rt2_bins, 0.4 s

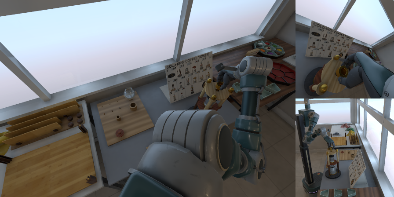R -24 -654 359, -3 -1 -100, 33 -95 0, 32, tips 15 22 124, 24 69 126, 6 69 125, -10 42 56, -22 42 51. Base. Head -61 53. Camera 84 -71 846, 29 -53 -80, -88 -48 0

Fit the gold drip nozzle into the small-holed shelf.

0 128 128 121 128 128 128 210 128 128 128 128 128 128 128 128 128 128 128 128 128 128 128 128 128 128 128 128
